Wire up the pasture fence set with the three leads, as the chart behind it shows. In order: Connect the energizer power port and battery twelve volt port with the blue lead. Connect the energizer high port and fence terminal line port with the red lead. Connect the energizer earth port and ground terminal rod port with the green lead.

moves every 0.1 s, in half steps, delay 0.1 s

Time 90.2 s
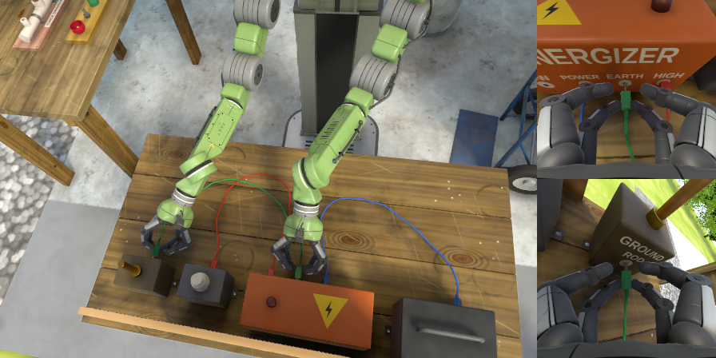C564 R394745317448547429423437514032t518476631i518523631m482513647r482486647e455709434 L488744301483561423402500522032t518524630i518476631m482486648r482513648e541702414

R501498496496496502500 L503500497494500500500
R503498497
hold
hold
R501498501t500492505i500496500m500509500r500491500 Lt500508505i500503500m500489500r500511500
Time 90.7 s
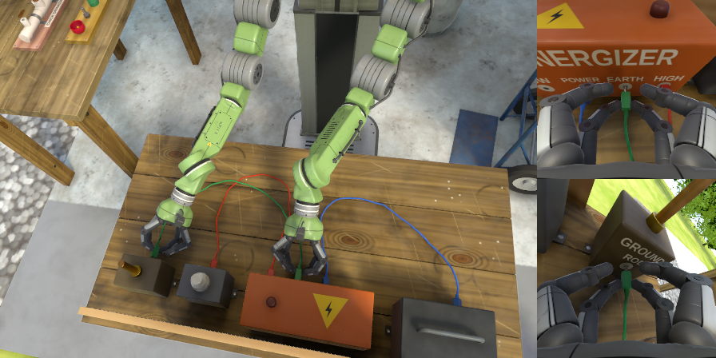C564 R394745317451543424424437514032t518476631i518523631m482513647r482486647e455710435 L488744300482556419402501522032t518524630i518476631m482486648r482513648e542704416

Rt500492503i500495500m500531499r500470499 L503500500500498500500t500508504i500505500m500470499r500531499
R500500503t500498498i500495500 L501502501t500502499i500505500
R499504504 L502506504i500504500
R497504506 L503504506499498501500
R499500507 L503504506
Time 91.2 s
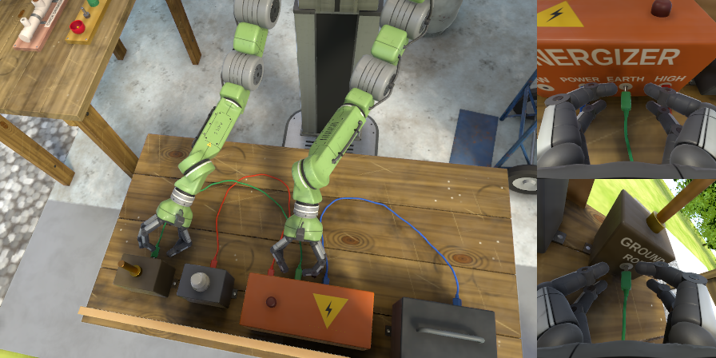C564 R394746317451543424424437514031t518471631i518518631m482541647r482459647e455710435 L488745300483556419402501521032t518529632i518481631m482459647r482541647e541704415

R500500506t500500502 L503504506500498500500t500500501r500500499
R499502504t500500506i500492496m500486498r500513498 Lt500500505i500508496m500513498r500486498
R499502504t500491507i500500499m500498497r500502497 L502504504500498500500t500509507i500499500m500502497r500498497
R499502504t500497500i500502501m500495490r500505490 L502504504t500504500i500498501m500505490r500496490
R499502504t500506495i500504502m500494486r500506486 L502504504500498500500t500494495m500506486r500494486
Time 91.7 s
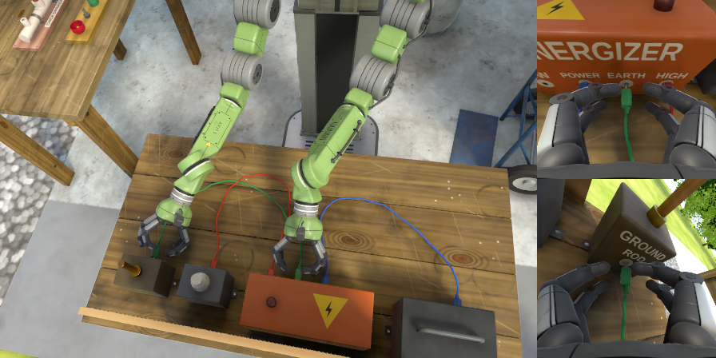C564 R393747318451543424424437514029t518470636i518514629m482536645r482464645e455710435 L488746301484556419402500519029t518530636i518486629m482463645r482536645e541704416

R500502506t500509494m500492488r500508488 L503502503m500508488r500491488
Rm500491494r500509494 L503502503500498500500m500509494r500491494
R500500503m500491498r500509498 L503500503m500509498r500491498
Rt500502500m500489499r500511499 L503500503t500498499m500511499
Rt500507500m500494499r500506499 Lt500494500m500506500r500495500
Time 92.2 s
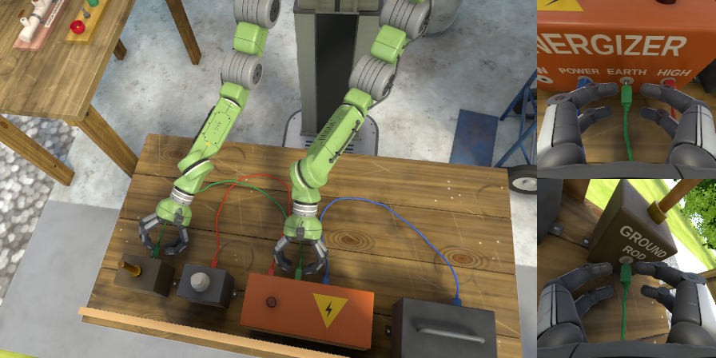C564 R392748318451543424424437514026t518476631i518518631m482526631r482474631e454710436 L488747301486556418402500518027t518524631i518482631m482474631r482526631e541705416

Rt500505500m500495500r500505500 Lt500495500m500505500r500495500
Lr500496500
R503496503t500501499i500494498m500494498r500506498 Lt500499499i500505498m500505498r500495498
Rt500500499i500498500m500498500r500502500 Lt500493496i500515493m500514493r500487493
Rt500503500i500495500m500495500r500505500 Lt500497500i500504500m500505500r500496500
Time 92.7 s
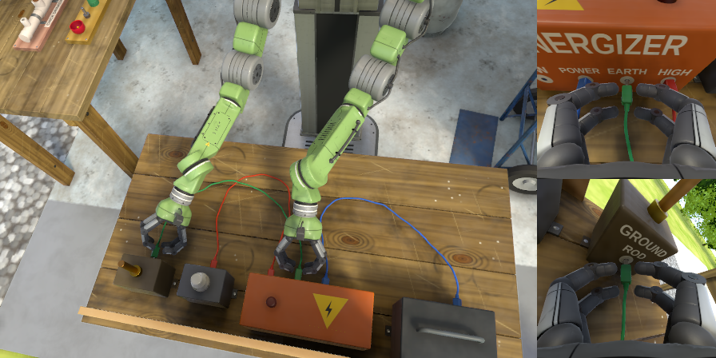C564 R392748318451543424424437514020t518481630i518517630m482517630r482483630e454710436 L488748301486556418402501518020t518519631i518483630m482482631r482518630e541705416

Rt500504501i500496501m500496501r500504501 Lt500497501i500502502m500503502r500498502
Rt500504500i500496500m500495500r500505500 Lt500498502i500501503m500501503r500499503
Rt500504500i500495500m500495500r500505500 Lt500497501m500504501r500497501
Rt500504500i500495500m500495500r500505500 Lt500495500i500504500m500505500r500496500
Rt500504500i500495500m500495500r500505500 Lt500495500i500504500m500505500r500496500
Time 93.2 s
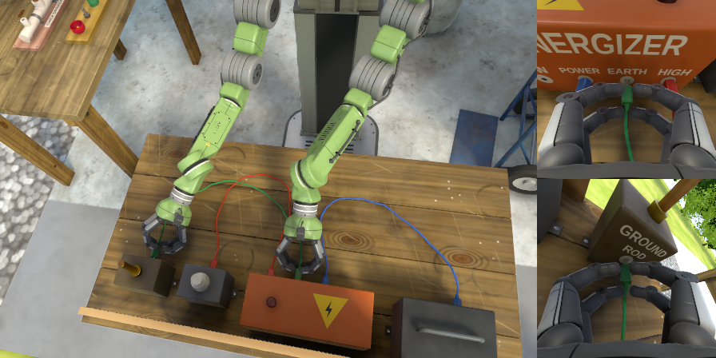C564 R392748318451543424424437514009t518486630i518511630m482511630r482489631e454710436 L488748301486556418402501518006t518513631i518491630m482491630r482511630e541705416

Rt500504500i500495500m500500499r500501500 Lt500495500i500504500m500501500r500501500
Rt500504500i500495500m500500499r500500499 Lt500496500i500504501m500500499
Rt500504500i500495500r500500499 Lt500496500i500505500m500500499
Rt500505500i500495500 L501498501t500495500i500506500
Lt500494499i500505499
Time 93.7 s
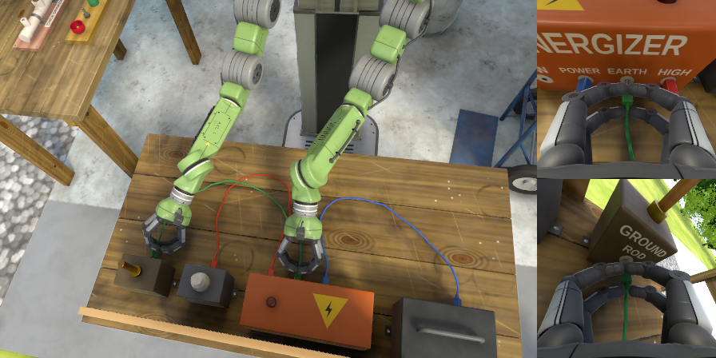C564 R392748318451543424424437514000t518491631i518504631m482510631r482490631e454710436 L488747301486556418402501518000t518508632i518495632m482492631r482512631e541705416

Rt500506499 L501498501t500494498
R503498497t500506498 L500498497t500495496i500508495m500504498r500496498
R500498492t500507498 L500498492t500488490i500519486m500515490r500485491
R499496483t500505495i500490493m500494497r500506497 L499498483t500482484i500528476m500524482r500476483
R499498477t500512490i500480485m500484490r500516490 L497498476t500480482i500531472m500527478r500473479
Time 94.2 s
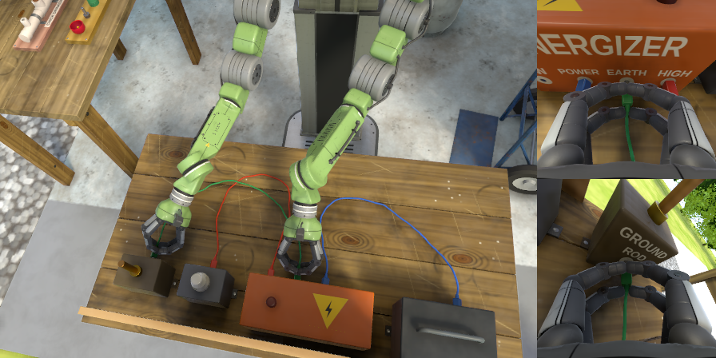C564 R392748317451543424424437514000t518494633i518506634m482510630r482490630e454710435 L488748301486556419402501518000t518505632i518495632m482492630r482511630e541704415

R499496472t500518484i500471475m500475482r500525482 L496496469499500501500i500530473m500527479r500473480
R496498469t500520483i500469472m500472478r500528478 L494498465t500481484
R496498472 L494498471
R499496477i500470473m500472480r500528480 L494490473m500525481r500475482
R497496476 L493486478m500525484r500476485
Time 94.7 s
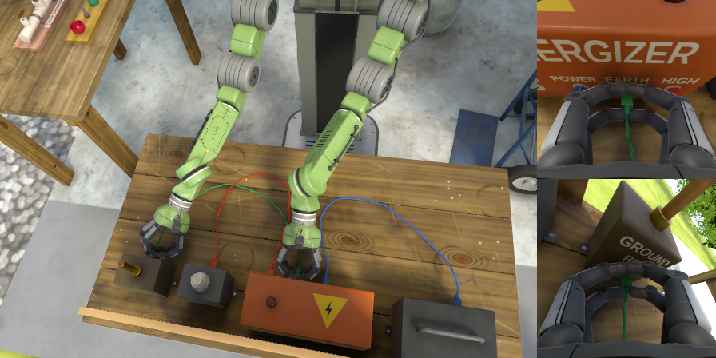C564 R392748314450544425423437514000t518495631i518504632m482510629r482490629e453708430 L487749297486557419402501518000t518505631i518496632m482494626r482509626e538701410

L493486478
hold
hold
R499496486 L496486486
R500496497 L498486496
R502496507m500472479r500528479 L500488506
